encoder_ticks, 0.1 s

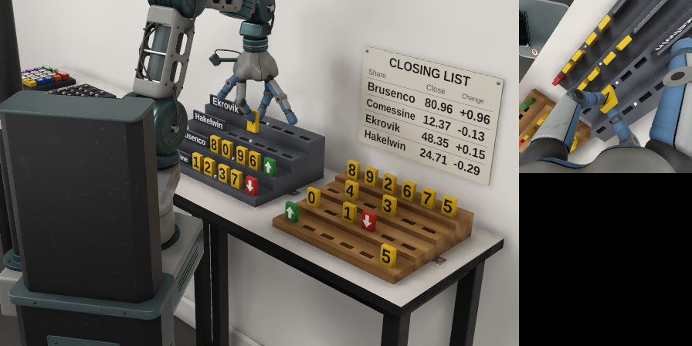R joints -7 29 15 98 1 67 12, 573 -130 128, -1 0 -100, 82 -58 0, 8, tips 0 -14 157, 124 0 138, 0 13 159, -124 0 138. Torso joints 553. Base. Camera -1149 -449 764, 90 16 -41, 18 -98 1
1972,2383,2215,3163,2059,2816,2180,8,0,-14,157,124,0,138,0,13,159,-124,0,138,553,0,0,2048

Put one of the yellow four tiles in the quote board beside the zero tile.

1957,2352,2274,3100,2051,2816,2232,0,0,-9,155,124,0,138,0,7,156,-124,0,138,553,0,0,2048
